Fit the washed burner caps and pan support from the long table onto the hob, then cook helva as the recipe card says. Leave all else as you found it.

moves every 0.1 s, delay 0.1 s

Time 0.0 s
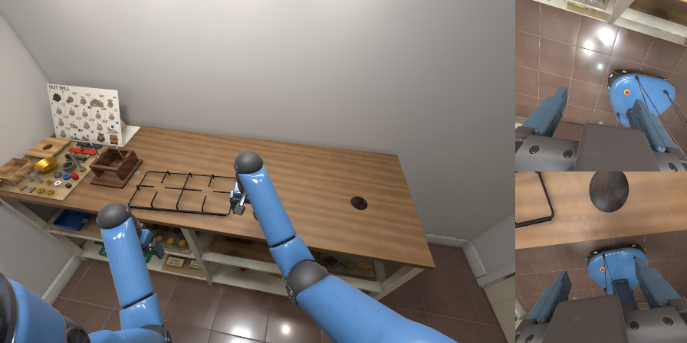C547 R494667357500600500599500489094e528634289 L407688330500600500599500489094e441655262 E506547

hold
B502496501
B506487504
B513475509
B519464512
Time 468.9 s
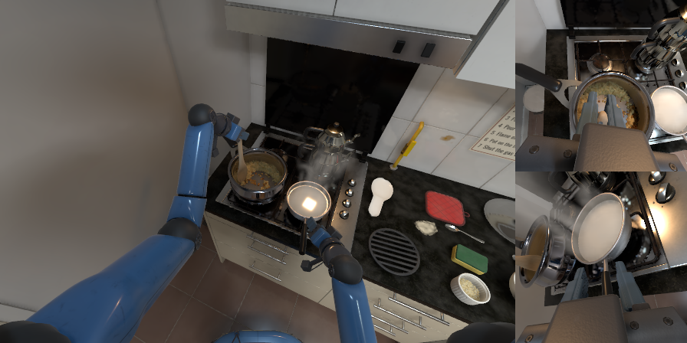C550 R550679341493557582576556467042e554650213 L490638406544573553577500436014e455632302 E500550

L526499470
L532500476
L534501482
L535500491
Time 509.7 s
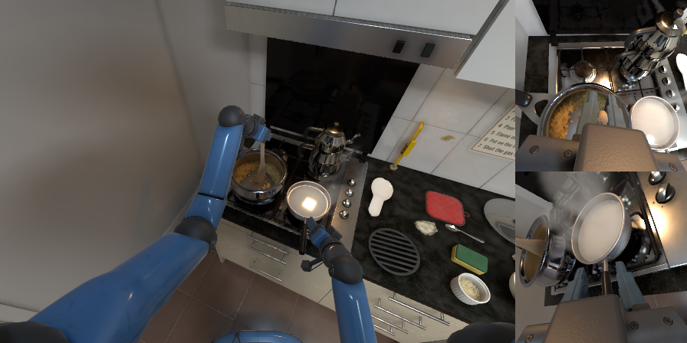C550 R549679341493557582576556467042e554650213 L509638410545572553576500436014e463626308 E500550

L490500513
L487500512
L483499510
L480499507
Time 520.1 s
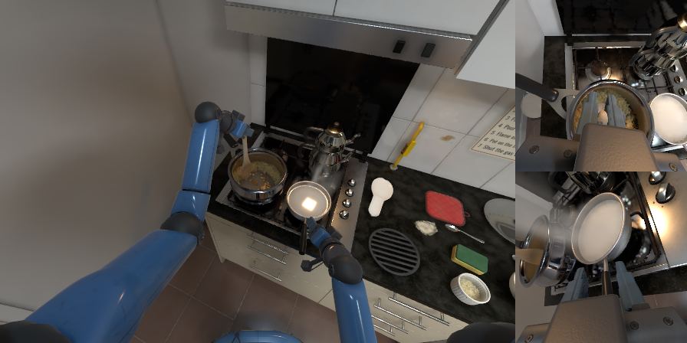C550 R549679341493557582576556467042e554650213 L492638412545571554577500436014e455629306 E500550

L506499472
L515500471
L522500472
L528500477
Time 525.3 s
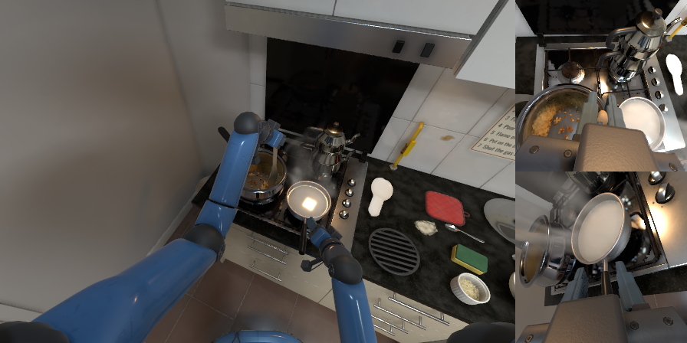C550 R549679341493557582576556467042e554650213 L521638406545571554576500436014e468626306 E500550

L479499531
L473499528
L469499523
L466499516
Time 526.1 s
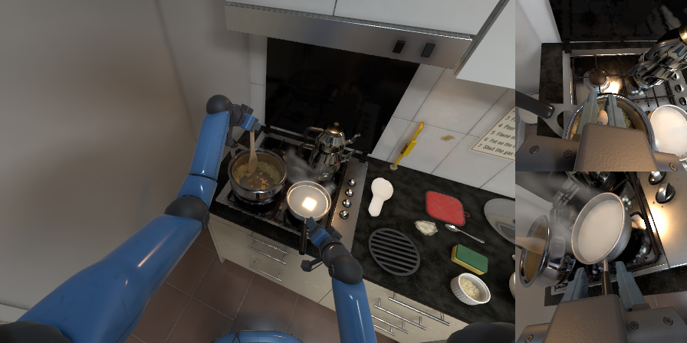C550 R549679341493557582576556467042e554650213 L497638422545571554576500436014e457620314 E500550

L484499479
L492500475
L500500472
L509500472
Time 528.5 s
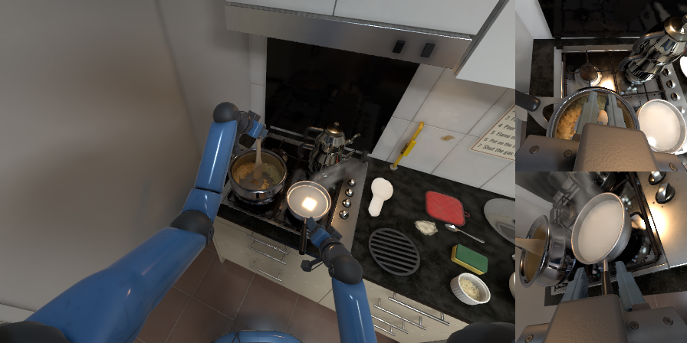C550 R549679341493557582576556467042e554650213 L504638415545571554577500436014e460624311 E500550

L479499503
L478500497
L480500491
L485499484
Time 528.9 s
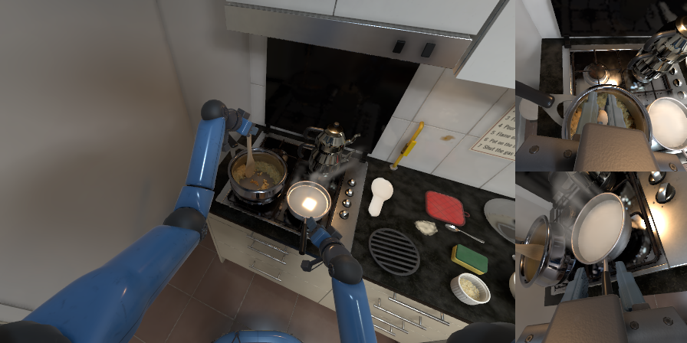C550 R549679341493557582576556467042e554650213 L495638416545571554577500436014e456626310 E500550

L491500479
L499500475
L506499472
L515499471
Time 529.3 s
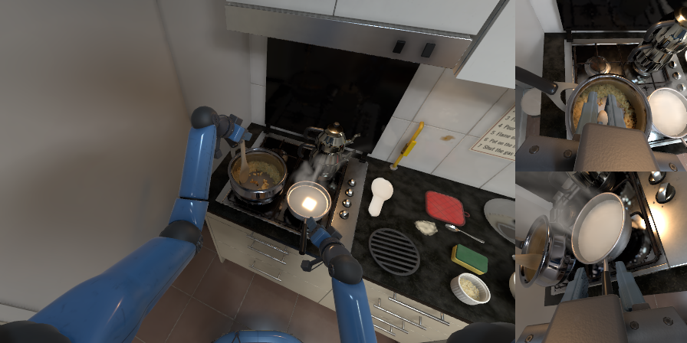C550 R550679341493557582576556467042e554650213 L492638406545571554577500436014e455633302 E500550

L522500472
L528500476
L532500481
L534500489
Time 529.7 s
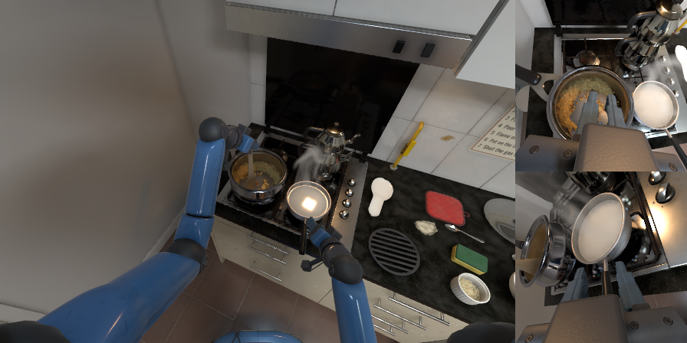C550 R549679341493557582576556467042e554650213 L502638395545571554577500436014e460637296 E500550

L534500497
L531500505
L526500512
L520499519
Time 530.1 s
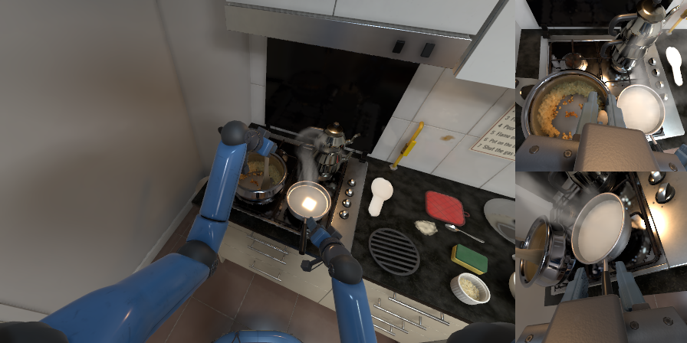C550 R549679341493557582576556467042e554650213 L516638394545571554577500436014e466634298 E500550

L513499525
L504499530
L496499532
L486499533
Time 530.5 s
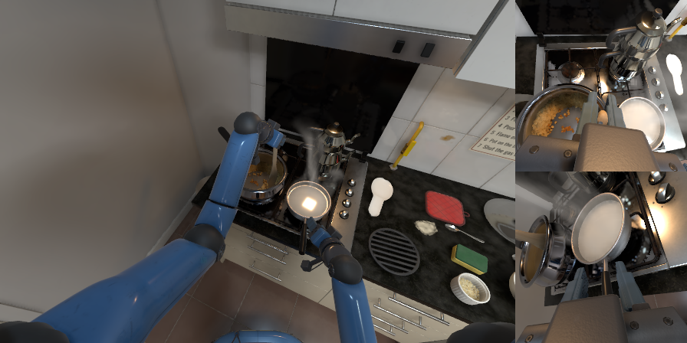C550 R549679341493557582576556467042e554650213 L521638406545571554576500436014e468626306 E500550

L479499532
L472499528
L468499523
L465499517
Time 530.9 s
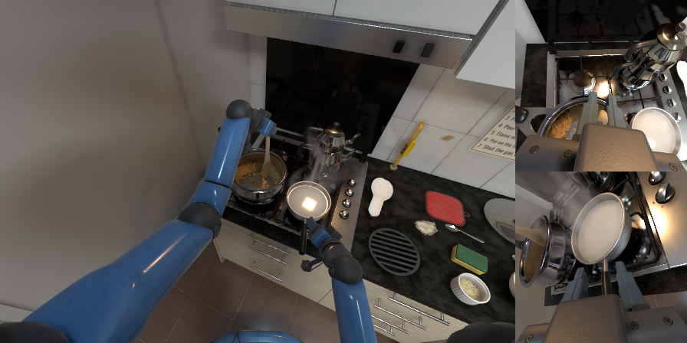C550 R549679341493557582576556467042e554650213 L511638419545571554576500436014e464618314 E500550

L465500510
L466499502
L468499494
L474499486
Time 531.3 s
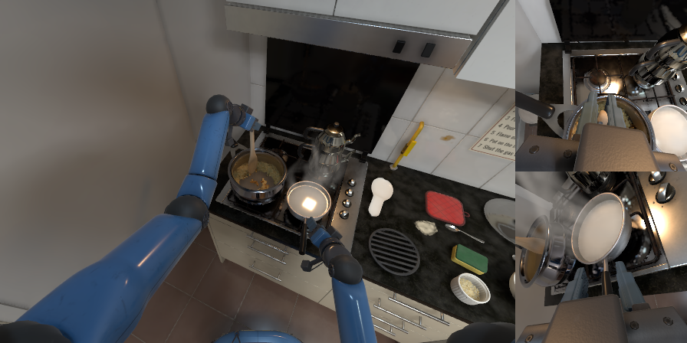C550 R549679341493557582576556467042e554650213 L496638422546571554577500436014e457620315 E500550

L480500480
L487500474
L495500472
L499500482
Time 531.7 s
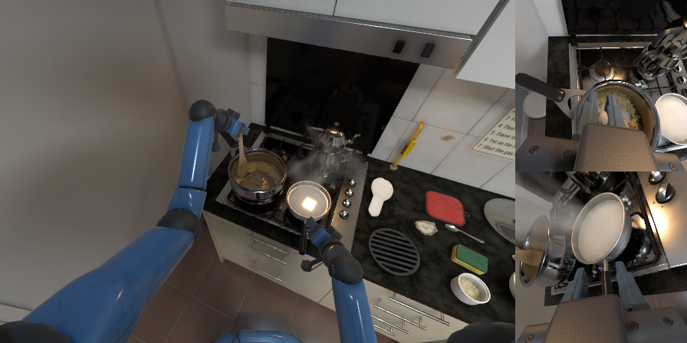C550 R550679341493557582576556467042e554650213 L488638413545571554577500436014e453629307 E500550

L500500494
hold
hold
hold
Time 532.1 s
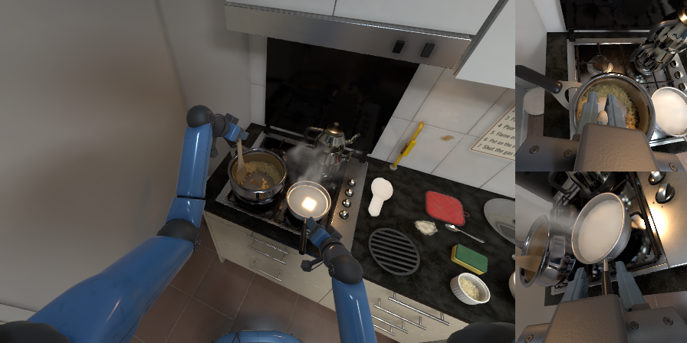C550 R549679341493557582576556467042e554650213 L488638410545571554577500436014e453630306 E500550

hold
hold
hold
hold
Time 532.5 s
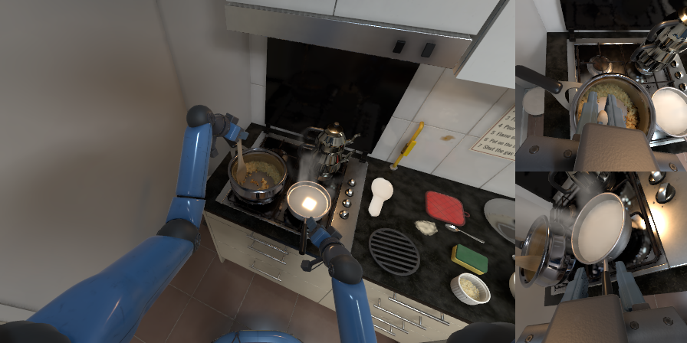C550 R549679341493557582576556467042e554650213 L488638410545571554577500436014e453629306 E500550

hold
hold
hold
hold
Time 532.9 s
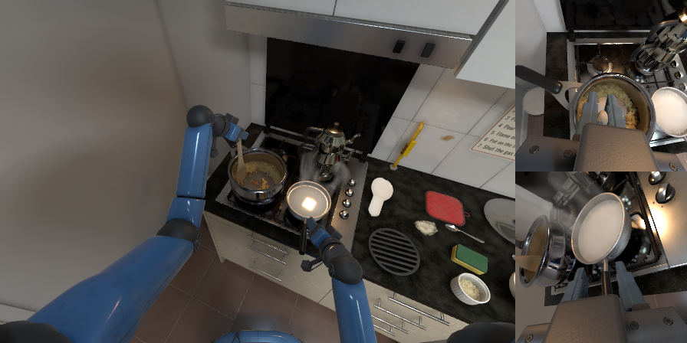C550 R549679341493557582576556467042e554650213 L488638410545571554577500436014e453629306 E500550

hold
hold
hold
hold
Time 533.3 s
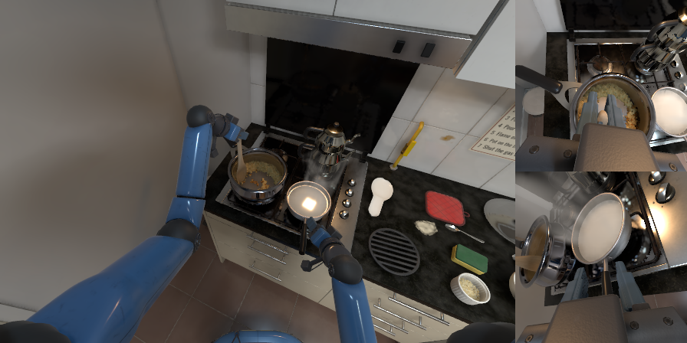C550 R549679341493557582576556467042e554650213 L488638410545571554577500436014e453629306 E500550

hold
hold
L507499486
L514499472
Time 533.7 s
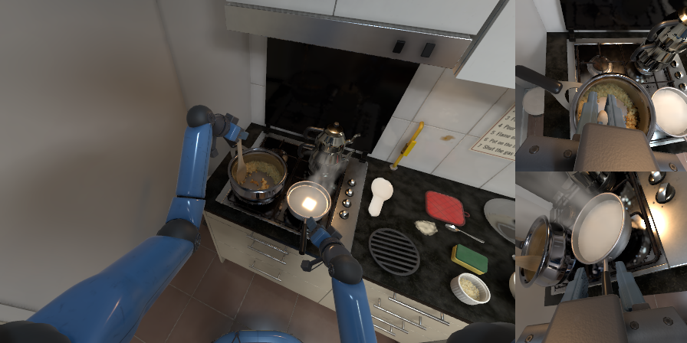C550 R549679341493557582576556467042e554650213 L488638410545571554577500436014e454631305 E500550

L521500468
L526499470
L532499476
L535500483
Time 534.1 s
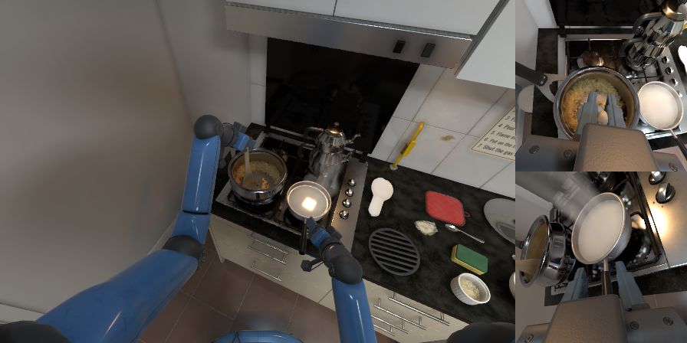C550 R549679341493557582576556467042e554650214 L500638396545571554577500436014e458637297 E500550

L535500491
L534501497500500499500
L531500505
L527499513
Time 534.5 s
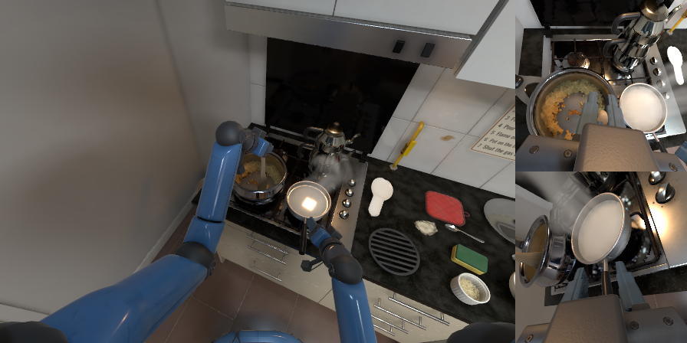C550 R549679341493557582576556467042e554650213 L515638394545571554577500436014e465636296 E500550

L520499520
L513499525
L503499530
L495499533
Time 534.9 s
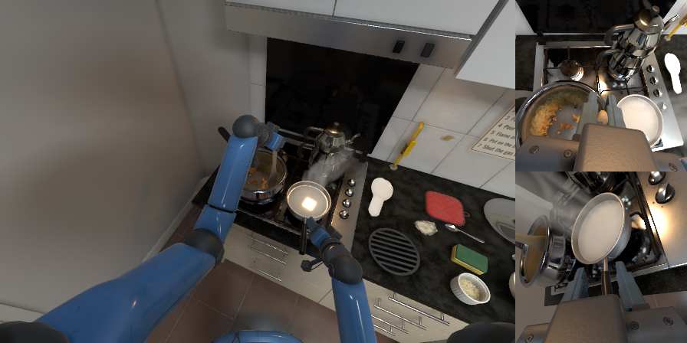C550 R549679341493557582576556467042e554650213 L521638403546571554576500436014e469628304 E500550

L486499533
L479499531
L472499528
L468499523
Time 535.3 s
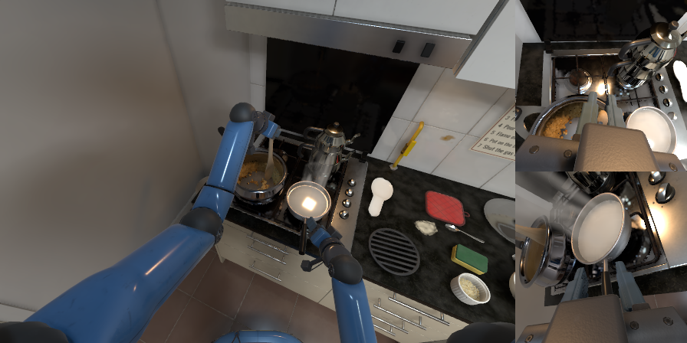C550 R549679341493557582576556467042e554650213 L513638418546571554577499436014e465620313 E500550

L466499516
L465500509
L467499500
L471499492
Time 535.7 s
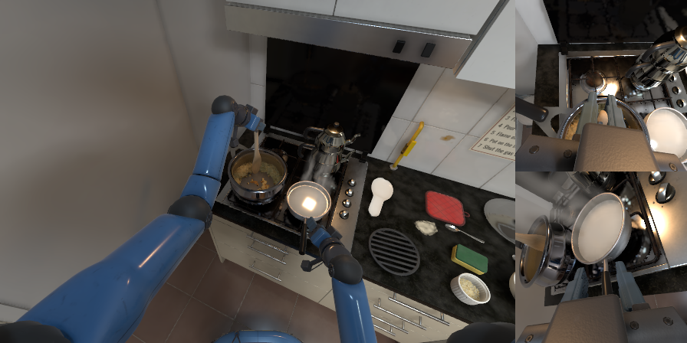C550 R549679341493557582576556467042e554650213 L500638423546570554577499436014e458619315 E500550

L478499485
L484500479
L492500475
L500500473
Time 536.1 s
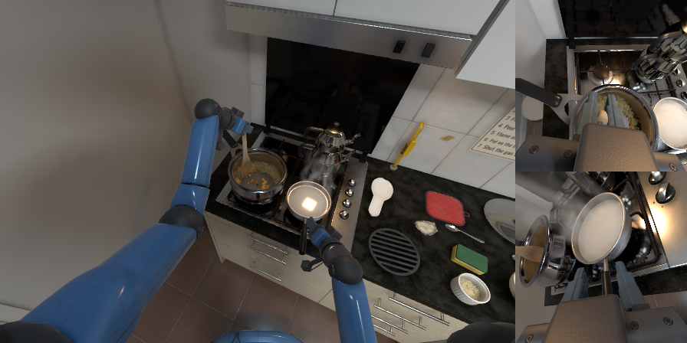C550 R549679341493557582576556467042e554650213 L491638416546570554577500436014e455627309 E500550

L509500472
L515500474
L520500478
L524500483
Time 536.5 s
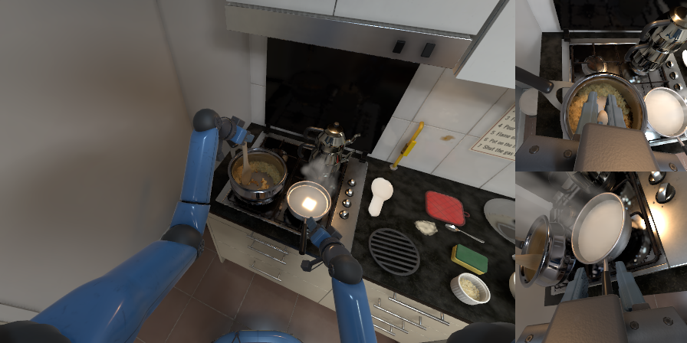C550 R549679341493557582576556467042e554650213 L495638404546570554577500436014e457633301 E500550

L524500490
L522500495
L519499501
L516499505
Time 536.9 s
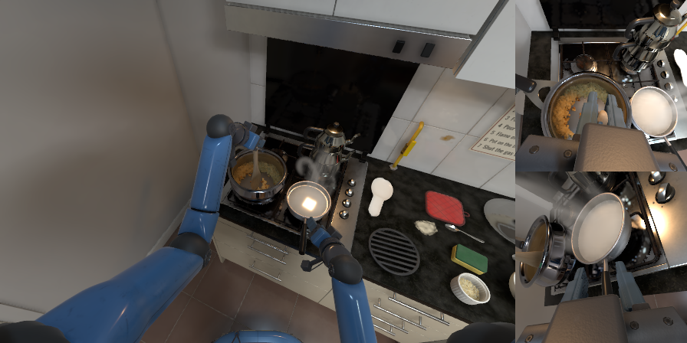C550 R549679341493557582576556467042e554650213 L505638400546571554577500436014e461633300 E500550

L511500508
L506500510
L503499511
L502499510
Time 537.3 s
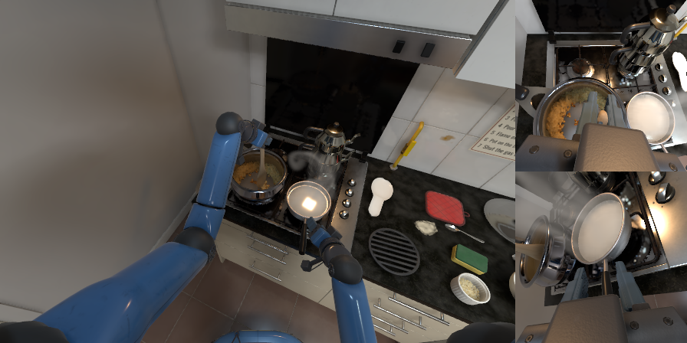C550 R549679341493557582576556467042e554650213 L510638404546570554577500436014e463630303 E500550

L500499510
L498500510
L496500511
L495499511
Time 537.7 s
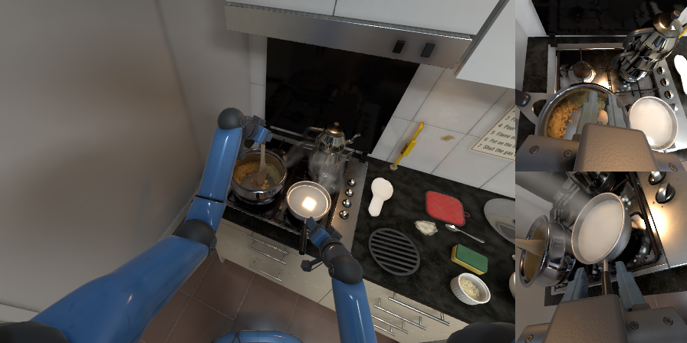C550 R549679341493557582576556467042e554650213 L509638409546570554577500436014e463627306 E500550

L493499512
L490499513
L487500512
L483500510
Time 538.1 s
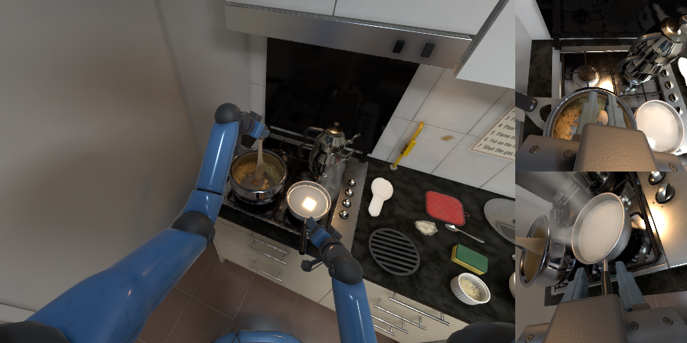C550 R549679341493557582576556467042e554650213 L505638415546570554577500436014e461624310 E500550

L480499507
L479499503
L478500497
L480500491
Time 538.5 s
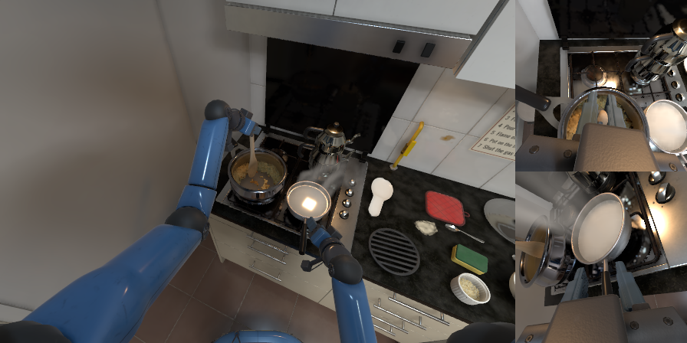C550 R549679341493557582576556467042e554650213 L497638417546570554577500436014e457624310 E500550

L485499485
L491499479
L499499474
L506500472
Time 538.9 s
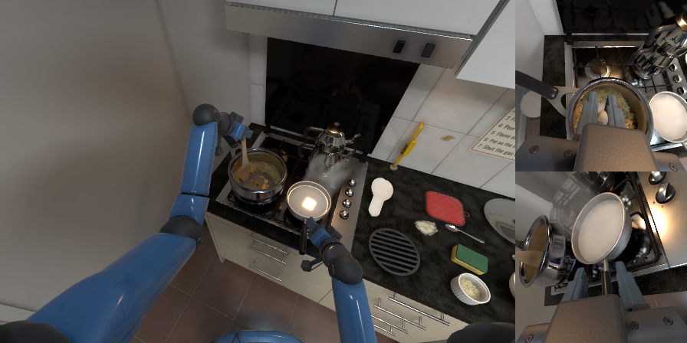C550 R550679341493557582576556467042e554650213 L492638409546570554577500436014e455631304 E500550

L515500471
L522500472
L528500477
L532500482
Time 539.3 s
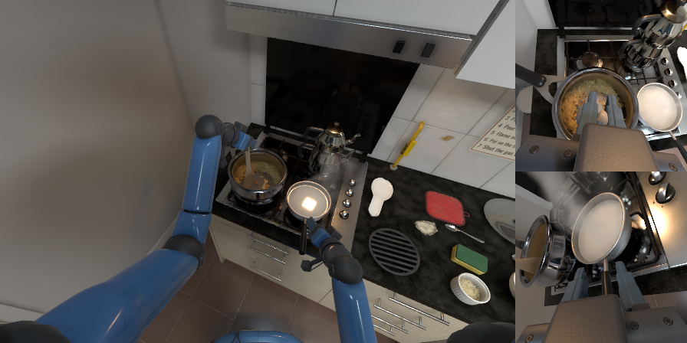C550 R549679341493557582576556467042e554650213 L499638397546570554577500436014e458637297 E500550

L534500489
L534500496
L531500505
L526499512
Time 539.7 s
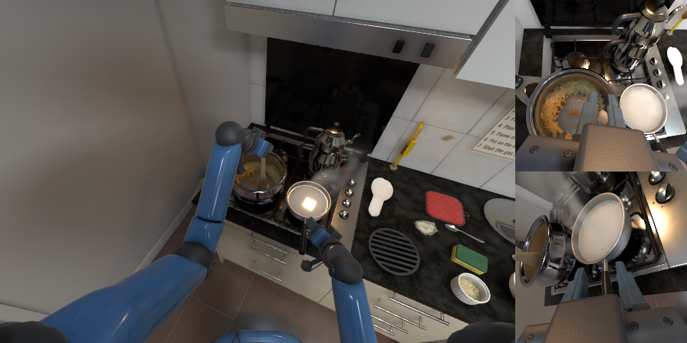C550 R549679341493557582576556467042e554650213 L513638394546570554577500436014e465636297 E500550

L520499519
L513499525
L504499530
L495499532
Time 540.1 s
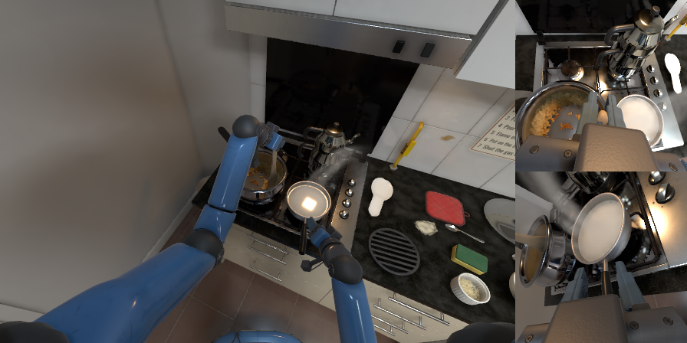C550 R549679341493557582576556467042e554650213 L521638403546571554577500436014e469628304 E500550

L486499533
L480499532
L473499528
L468499523
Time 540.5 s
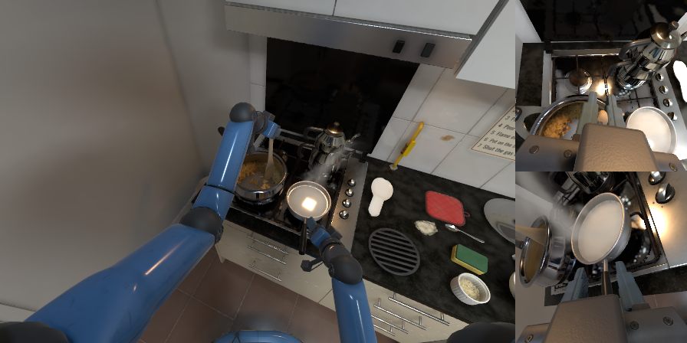C550 R549679341493557582576556467042e554650213 L515638417546570554576499436014e466620313 E500550

L465499517
L464500510
L466499502
L468499494
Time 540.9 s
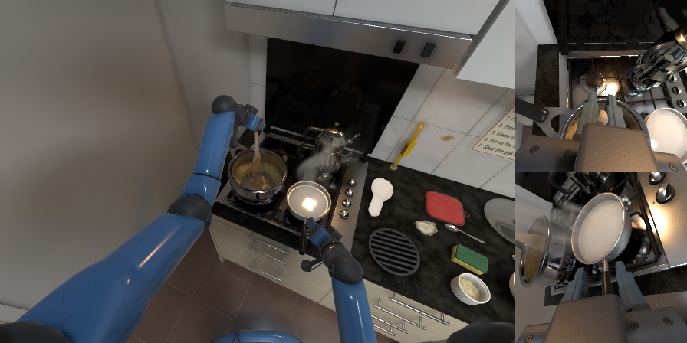C550 R549679341493557582576556467042e554650213 L500638423546570554577499436014e458618315 E500550

L474500486
L480500480
L487499474
L494500472
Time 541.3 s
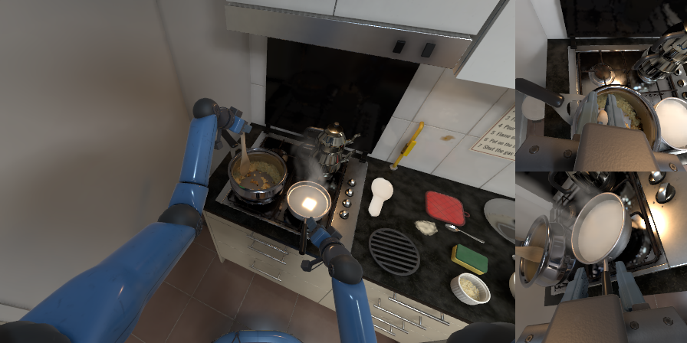C550 R549679341493557582576556467042e554650213 L489638417546570554577500436014e454626309 E500550

L499500482
L501500494
hold
hold
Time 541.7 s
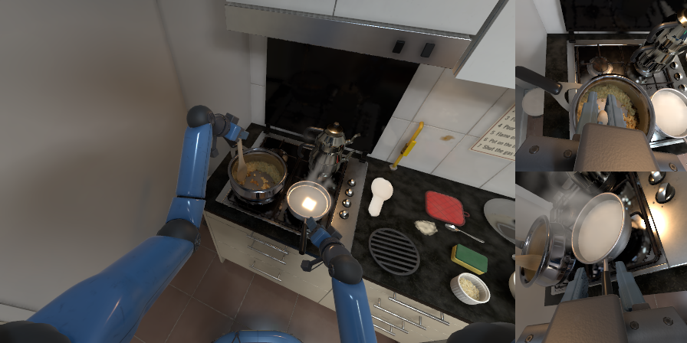C550 R549679341493557582576556467042e554650214 L488638411546570554577500436014e453629307 E500550

hold
hold
hold
hold
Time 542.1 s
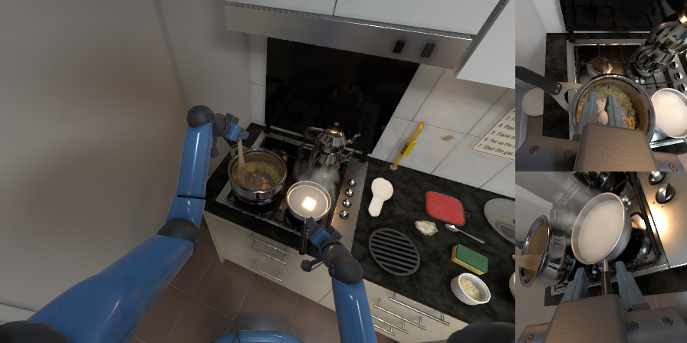C550 R549679341493557582576556467042e554650213 L488638411546570554577500436014e453629306 E500550

hold
hold
hold
hold
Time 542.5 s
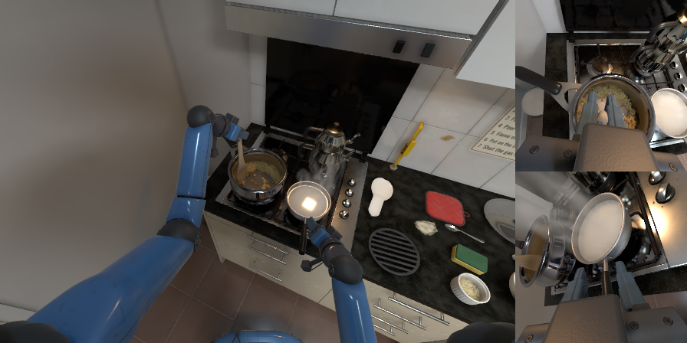C550 R549679341493557582576556467042e554650213 L488638411546570554577500436014e453629306 E500550

L506499485
L513499471
L520499467
L526499470
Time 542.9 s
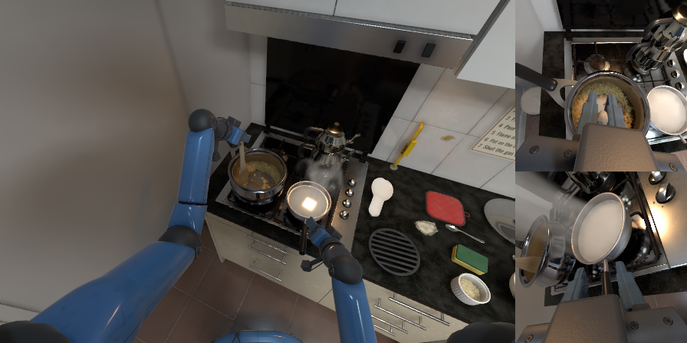C550 R550679341493557582576556467042e554650213 L492638403546570555577500436014e456635299 E500550

L532500476
L534500482
L535500490
L534500498
